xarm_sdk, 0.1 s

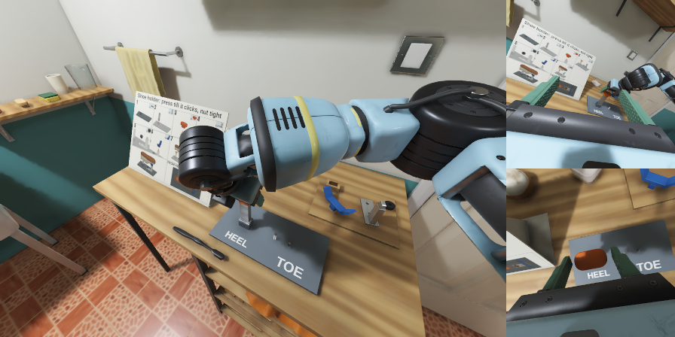R 514 -13 136, 42 -27 -86, -55 -84 0, 73. L 403 338 293, 76 -65 -7, -61 -74 26, 110. Base. Camera 217 -7 467, 77 -7 -64, -8 -100 0
right.set_servo_cartesian([513.8, -12.7, 135.9, -179.7, -30.1, -33.2])
right.set_gripper_position(562)
left.set_servo_cartesian([403.4, 337.8, 292.7, 105.1, -74.4, 34.8])
left.set_gripper_position(850)
base.move(0.0, 0.0, 0.0)

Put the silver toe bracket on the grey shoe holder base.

right.set_servo_cartesian([507.8, -12.0, 162.2, -179.7, -30.1, -33.2])
right.set_gripper_position(354)
left.set_servo_cartesian([403.0, 337.9, 292.9, 105.1, -74.5, 34.8])
base.move(0.1, 0.1, 0.0)
